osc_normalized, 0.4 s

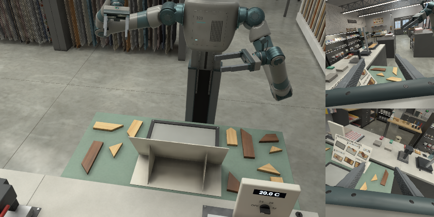R 455 -445 1361, 85 17 -50, 25 -96 10, 89. L 537 68 1304, 29 -96 -8, -96 -29 2, 92. Base. Camera 1749 6 1953, -78 -13 -61, -17 99 0

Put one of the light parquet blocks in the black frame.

[0.250, -0.216, -0.413, -0.004, 0.076, -0.054, -0.19, 0.249, 0.250, -0.413, 0.117, 0.157, 0.244, -0.20, 0.000, 0.000, 0.000]
